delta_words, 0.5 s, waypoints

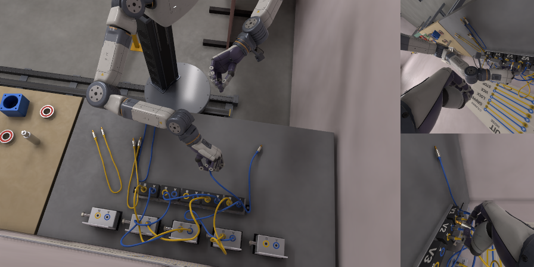R 26 1052 286, -1 72 -69, 99 -9 -11, 1, tips 18 36 105, 18 58 107, 6 45 62, -10 43 56, -22 42 51. L 63 853 520, -16 -4 -99, 85 -50 -12, 0, tips 14 -46 122, 22 -51 126, 4 -49 125, -13 -51 122, -28 -53 109. Base. Camera 1184, -1 92 38, 100 1 0

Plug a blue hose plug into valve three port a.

R left 61 up 4 near 60 tipnear 22 ccw 6 tipleft 5 close 1t502511495i502489494m500500500r500500500l501499500 L right 0 open 1t504479489i497516493m501505497r500499500l500500500
